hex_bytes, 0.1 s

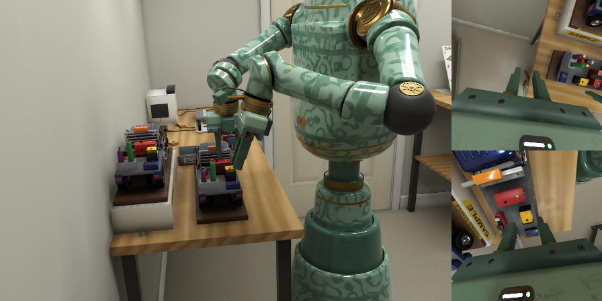R -12 388 1085, 0 100 -1, 100 0 8, 41. L 8 330 874, -34 94 -3, -10 0 100, 25. Base. Camera 1348, -2 33 94, 100 6 0

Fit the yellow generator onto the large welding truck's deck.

7FA8016F1800800800A05800800800800800800C60800800800
